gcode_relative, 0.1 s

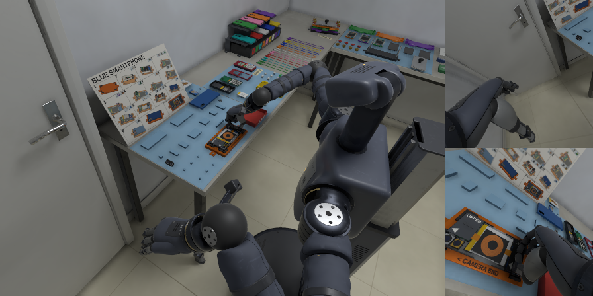R 459 -273 22, -4 6 -100, 96 -26 -5, 0, tips 17 35 106, 19 51 107, 6 44 65, -10 41 58, -22 41 53. L 364 405 220, 0 0 -100, -100 0 0, 96, tips 15 12 123, 21 -106 124, 4 -106 125, -13 -107 122, -28 -104 102. Base. Camera 202 635 800, 23 -68 -69, -93 -37 7

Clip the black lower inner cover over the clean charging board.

T1 G91 G1 X0.2 Y0.1 Z-2.5 A0.0 B0.0 C0.0 S0.3
